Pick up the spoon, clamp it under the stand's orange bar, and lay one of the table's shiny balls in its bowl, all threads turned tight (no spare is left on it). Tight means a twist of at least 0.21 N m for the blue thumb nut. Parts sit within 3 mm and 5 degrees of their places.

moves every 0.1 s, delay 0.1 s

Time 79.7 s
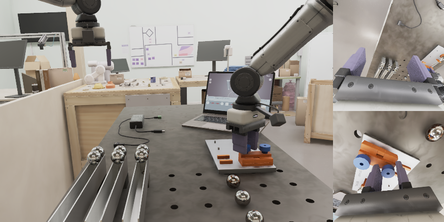C513 R551568410500600500424500435033e595460380 L442511450500600500597500524094e382445399

hold
hold
hold
hold
R500500500500500500490
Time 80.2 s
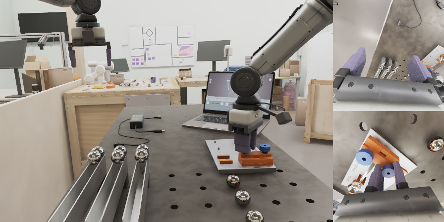C513 R551568410500600500435500424026e595459381 L442511450500600500597500524094e382445399

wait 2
R500500500500508500500
R500500500500519500500
R500500500500535500500
R500500500500548500500
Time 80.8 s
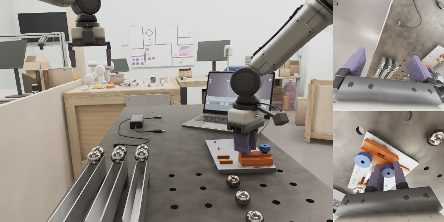C513 R551568410500600500422500438025e595460380 L442511450500600500597500524094e382445399

R500500500500555500500
R500500500500556500500
R499500500500557500500
R499500500500557500500
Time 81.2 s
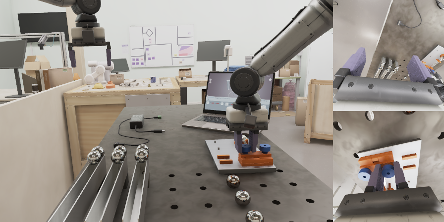C513 R551568410500600500401500514025e596462377 L442511450500600500597500524094e382445399

R499500500500557500500
R499500500500557500500
R499500500500557500500
R499500500500557500500
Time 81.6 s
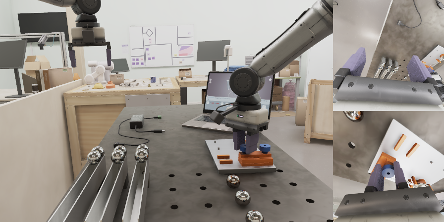C513 R551568410500600500436500577025e596465373 L442511450500600500597500524094e382445399

R499500500500557500500
R499500500500556500500
R499500500500556500500
R499500500500557500500e498507491
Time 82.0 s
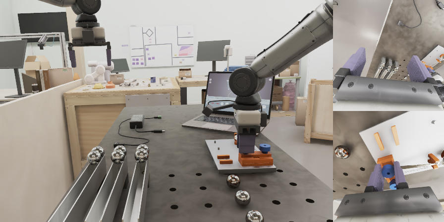C513 R551568410500600500524500597025e596468368 L442511450500600500597500524094e382445399

R499500500500557500500
R499500500500557500500
R499500500500557500500
R499500500500557500500
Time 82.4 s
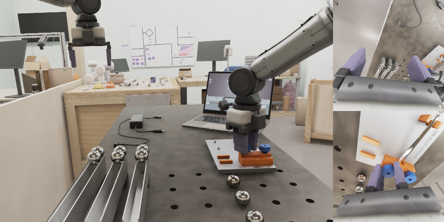C513 R551568410500600500589500546025e595471363 L442511450500600500597500524094e382445399

R499500500500557500500
R499500500500557500500
R499500500500557500500
R499500500500556500500
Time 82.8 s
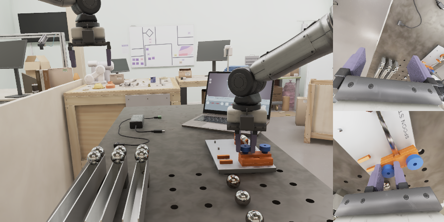C513 R551568410500600500597500475025e593477356 L442511450500600500597500524094e382445399

R499500500500556500500
R499500500500557500500
R499500500500557500500
R499500500500555500510e482519480
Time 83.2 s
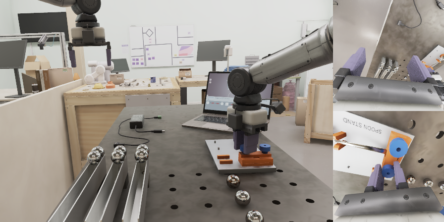C513 R551568410500600500536500407025e588484347 L442511450500600500597500524094e382445399

R500500500500545500508
R500500500500532500500
R500500500500510500500
R499500500500488500500
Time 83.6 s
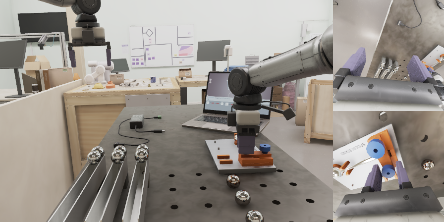C513 R551568409500600500479500402035e581491340 L442511450500600500597500524094e382445399

R500500501500466500500
R500500501500451500500
R500500501500444500500e521478523
R500500500500444500500
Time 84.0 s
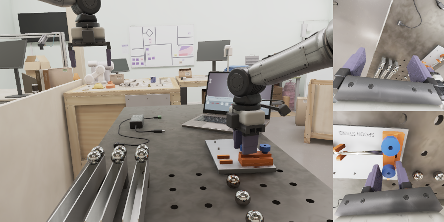C513 R551568410500600500523500403033e585487345 L442511450500600500597500524094e382445399

R501499500500443500500
R500500499500443501500
R500500500500443501500
R500500500500443500500
